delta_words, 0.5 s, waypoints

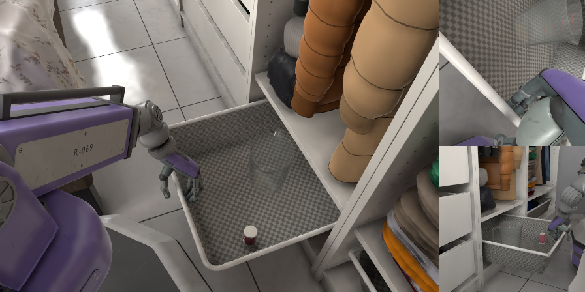R -103 814 481, -18 85 -49, 93 31 20, 37, tips 15 20 122, 21 73 123, 4 72 122, -13 76 119, -28 78 107. Camera 921, 0 79 61, 100 0 0

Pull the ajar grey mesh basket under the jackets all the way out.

R right 42 up 52 away 29 tipnear 7 cw 3 tipright 8 close 2t500502500i500500500m500501500r500499500l501496501
